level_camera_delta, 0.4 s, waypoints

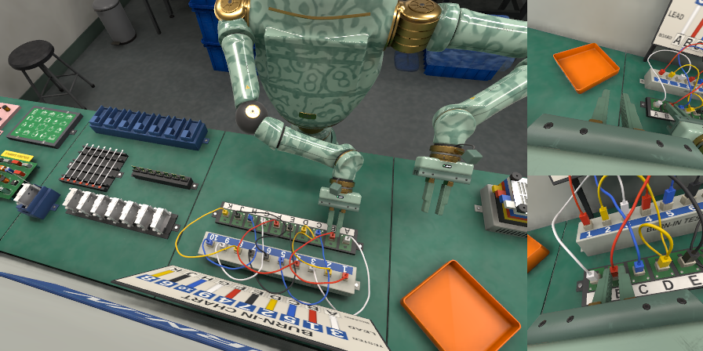R 133 772 262, -20 58 -79, -97 1 25, 13. L 358 649 271, -22 58 -79, -97 0 26, 21. Base. Camera 818, -8 86 51, 100 9 0

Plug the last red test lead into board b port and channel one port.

R500499500500500500515 L500499501500500500500 B500500500
